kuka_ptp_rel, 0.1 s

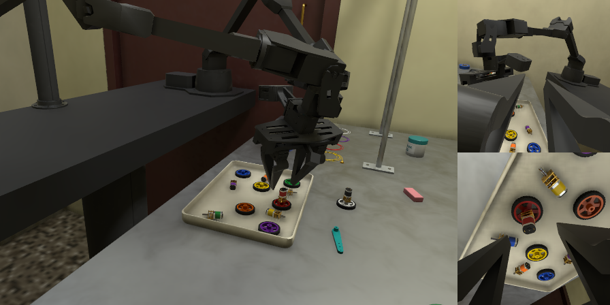R joints 35 58 43 16 86 -110, 487 -107 56, -25 16 -96, -60 -80 3, 43. L joints 20 40 94 104 88 43, 453 112 208, -16 -98 14, -99 15 -2, 19. Camera 607 -623 296, -37 86 -35, 91 41 4

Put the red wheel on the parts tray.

R: PTP_REL {A1 0.00, A2 -0.94, A3 -1.24, A4 -0.01, A5 2.03, A6 0.57}
R: GRIP(42.7)
